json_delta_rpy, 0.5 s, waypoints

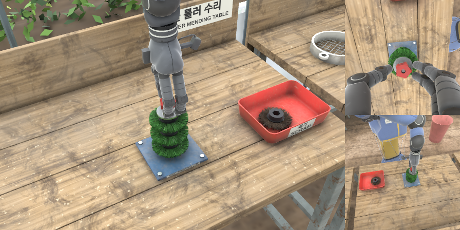R 768 -90 184, 0 0 -100, -91 41 0, 50, tips 0 -37 177, 15 35 178, -15 35 178. Base. Camera 245 347 746, 56 -49 -67, -68 -73 -4

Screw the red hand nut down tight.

{"arm": {"position": {"x": 0.5, "y": -0.8, "z": 0.0}, "rotation": {"roll": 0.0, "pitch": -0.2, "yaw": -0.5}, "grip": 0.15, "thumb": {"thumb_x": 0.0, "thumb_y": 14.8, "thumb_z": 0.0}, "index": {"index_x": 0.0, "index_y": -14.7, "index_z": 0.0}, "middle": {"middle_x": 0.0, "middle_y": -13.6, "middle_z": 0.0}}, "base": {"forward": 0.0, "left": 0.1, "turn_left": 0.0}}
